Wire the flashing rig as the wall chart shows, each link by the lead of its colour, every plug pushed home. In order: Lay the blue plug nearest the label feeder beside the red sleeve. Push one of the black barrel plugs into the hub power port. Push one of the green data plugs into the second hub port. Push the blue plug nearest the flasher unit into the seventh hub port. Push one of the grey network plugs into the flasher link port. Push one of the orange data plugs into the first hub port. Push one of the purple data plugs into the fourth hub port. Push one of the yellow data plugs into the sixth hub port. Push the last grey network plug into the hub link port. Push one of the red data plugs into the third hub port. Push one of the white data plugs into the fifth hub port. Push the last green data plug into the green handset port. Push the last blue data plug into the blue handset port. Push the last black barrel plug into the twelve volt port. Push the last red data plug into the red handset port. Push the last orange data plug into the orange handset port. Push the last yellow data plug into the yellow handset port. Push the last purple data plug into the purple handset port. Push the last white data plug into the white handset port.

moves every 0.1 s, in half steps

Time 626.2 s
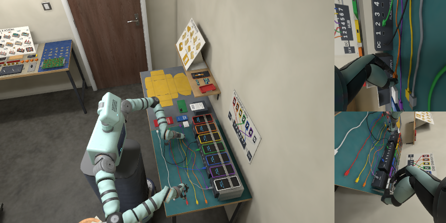C548 R516854398555582483530500596011t515523591i514556592m506537563e424812347 L511899537516576563402505518005t511474604i513449605m505463554e458845582

L433480460503528509500t502487496i502512496e491496512
L450480461501530508500t502486496i502514495
L469478460500532506500t503486495i502513495
L488478460501532504500
L500480460501534502500t500505503i499494503m500501509
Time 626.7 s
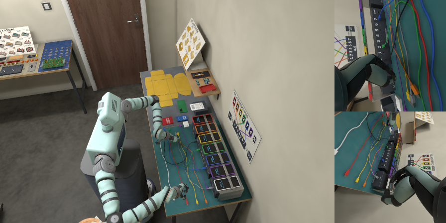C548 R516855398555582483530500596011t515523591i514556592m506537563e424812347 L502894526530576557412500547000t513465602i514457603m506462553e458842584

L507480459500534500500t500503503i499497503
L509478461500534500500t500501502i499499502
L515480465498536501500t500496500i500504500e521460499
L515484476498528501500
L507492489500514500500t501493497i502508497m500500499
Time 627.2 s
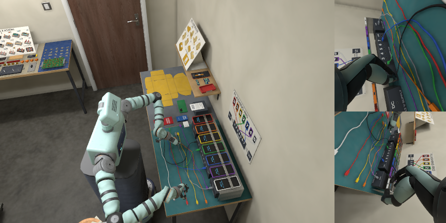C548 R516855398555582483530500596011t515523591i514556592m506537563e424812347 L506890516545576546429500570000t513466604i514456606m505463562e463834583

Lt502487495i503514494m500500497
Lt501490496i502510496
Lt500497499i499503499m500500498
Lt500501500i498499500
Lt500512503i498486503
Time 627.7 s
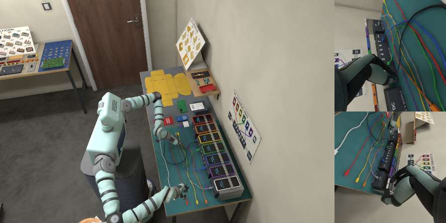C548 R516854398555582483530500596011t515523591i514556592m506537563e424812347 L506890516546576546430500571000t512466604i515456606m506463559e463833583

Lt500524503i498470502m500500502
Lt500536501i498460499m500500503
Lt501531498
Lt501524496
Lt500513497i500490497
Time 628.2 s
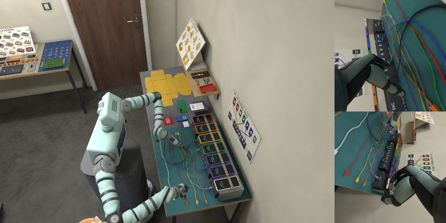C548 R516854398555582483530500596011t515523591i514556592m506537563e424812347 L506890516546576546430500571054t513506605i513416606m506463562e463833583

hold
hold
L497498499e514482493
Le533452484
Le542432474
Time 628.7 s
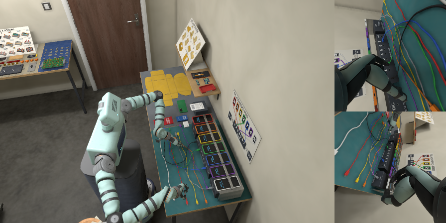C548 R516854398555582483530500596011t515523591i514556592m506537563e424813347 L506890516546576546430500571060t513511603i513413604m506463562e467829582

Le542428468
Le540428462
Le538428457
Le535430449
Le533432437
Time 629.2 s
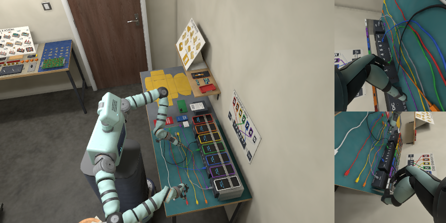C548 R516854398555582483530500596011t515523591i514556592m506537563e424812347 L506890516546576545430500571060t513511603i513413604m506463562e477809571

Le528434437
L498496501e516460456
L498496501
hold
hold
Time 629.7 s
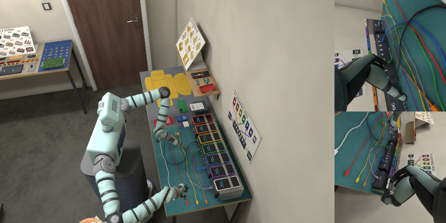C548 R516855398555582483530500596011t515523591i514556592m506537563e424812347 L506890516546576546429500571060t513511603i513413604m506463562e481800562

hold
L497498503500496500500t500499501i500499500
L496498506500490500500t500496501i500502500
L495500510500480500500
L495502515500472500500t500496501
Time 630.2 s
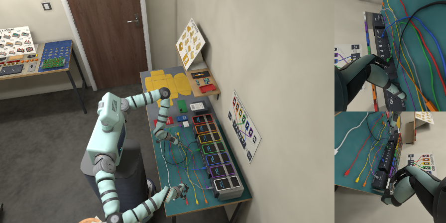C548 R516855398555582483530500596011t515523591i514556592m506537563e424812347 L506890518540576551422499562056t513508604i513415605m506463562e481802561

L495502517499468498500t500499501i500504501
L495502517499466498500t500496502i500508502e507512485
L494502519500464500500t500499500i500504499
L494500519500464500500t500496499i500504495
L493502517500466500500i500503494
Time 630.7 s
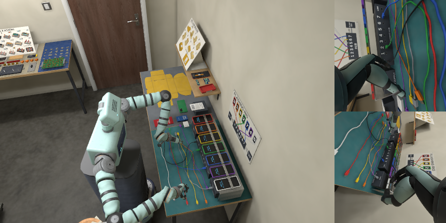C548 R516855398555582483530500596011t515523591i514556592m506537563e424812347 L504892523521577560406500533047t513503605i513423603m506463562e482806559

L495502517500466500500t500496497i500503494
L496502518500464500500t500497494i500503494
L494502519500464500500t500494491i500504494
L494502519499466498500i500504494
L495502521499466498500t500495493i500504495
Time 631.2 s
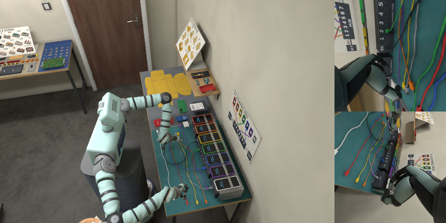C548 R516855398555582483530500596011t515523591i514556592m506537563e424812347 L502893528500577564400501500036t513495596i513429593m506463562e483808556

L495502521500464500500t500496494i500504497
L496502518500464500500t500496496i500505499
L496500518500466500500t500495497i500505500
L495500521498466501500t500495499i500505500
L495502521498466501500t500495499i500505500
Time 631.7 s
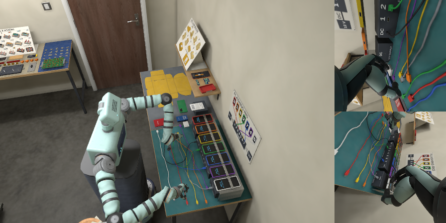C548 R516855398555582483530500596011t515523591i514556592m506537563e424812347 L501894533479578559406500466025t513488590i513436591m506463562e484808553

L495502521500466500500t500495500i500505500
L495502521500464500500i501505500
L495502521499466498500t501495500i501505500
L494508519500470500500t501494500i500501500
L495514517500474500500t500499499i500503499
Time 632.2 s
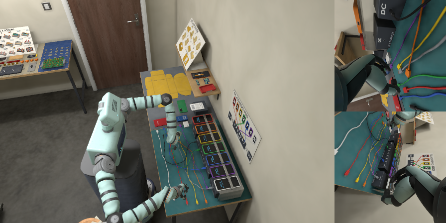C548 R516855398555582483530500596011t515523591i514556592m506537563e424812347 L499897538461578550421500439015t514481590i514442591m506463562e484808553

L496526512500482500500t500501500i500502500
L498534507500490500500t500498500
L499528504i500501501
L499520503t501496500
L498510501t500499500i500501500
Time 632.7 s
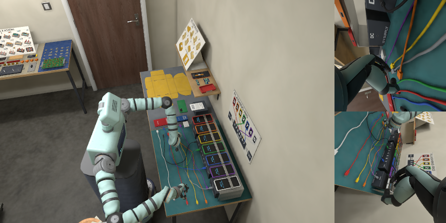C548 R516855398555582483530500596011t515523591i514556592m506537563e424812347 L499904539458577547425500433012t514478590i514445592m506463562e484815551

Lt501496499i501505498m500500499
Lt500499500i500501500m500500501
Lt500497499i500503499m500500499
Lt500500501i499498501m500500501
L497504503
L495512504
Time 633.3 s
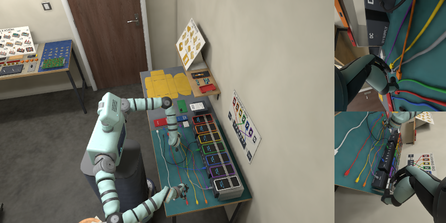C548 R516855398555582483530500596011t515523591i514556592m506537563e424812347 L499905539458577547425500433008t514476591i515446592m506463562e484815551

L496520506i500499500
L496524506
L497518503
L498508501499500498500t500497500i500503500
L498502501501498496500t501495500i501505500
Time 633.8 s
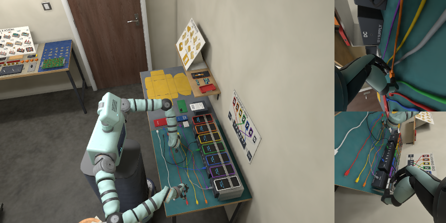C548 R516854398555582483530500596011t515523591i514556592m506537563e424812347 L499910540458578547425501433009t514476591i514445592m506463562e483819550

L497502503502500495500t501495500
L497500503503500497500i501506500
Lt501499498i501504498
Lt502492495i502510494m500500498
L497498503t502485491i503516490m500500497
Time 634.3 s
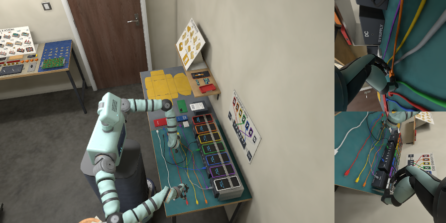C548 R516855398555582483530500596011t515523591i514556592m506537563e424812347 L499910540460578548426503433005t514473590i515449591m506463562e484820549

Lt502483491i503516490
L498498501m500500497
Li503517490m500500497
hold
Lm500500497
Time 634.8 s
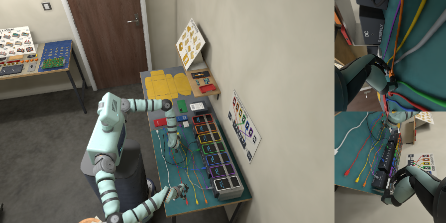C548 R516855398555582483530500596011t515523591i514556592m506537563e424812347 L499910540460578548426503433004t514473590i515449592m506463557e484819549

hold
L497494503
L498488501t503482490m500500498
L498482501500502500500
L497478499500506500500
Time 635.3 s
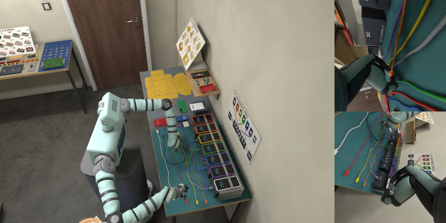C548 R516855398555582483530500596011t515523591i514556592m506537563e424812347 L499908540460578549425503434004t515473591i515449592m506463554e484818550

L499476496500510500500t502482490i504517489m500499499
L501474491500518500500
L502474487499526503500
L500474483499530503500
L502474482501534502500e499490509
